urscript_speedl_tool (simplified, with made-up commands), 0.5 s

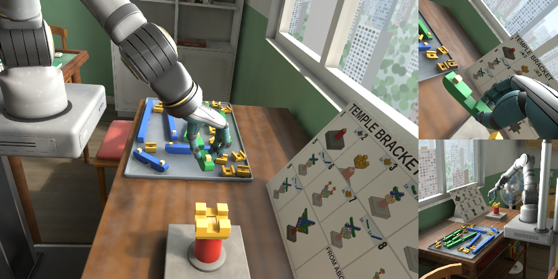R 21 303 460, -2 100 2, 96 1 29, 13, tips 13 28 104, 20 53 105, 5 53 105. Base. Camera 493, 5 51 86, 100 -10 0

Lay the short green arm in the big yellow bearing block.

speedl(in_tool([-0.197, -0.014, 0.005, -0.01, 0.01, 0.31]), a=5)
rq_move(254)
set_thumb([0.000, 0.000, 0.000])
set_index([0.000, 0.000, 0.000])
set_middle([0.000, 0.000, 0.000])
set_base([0.000, 0.000, 0.000])
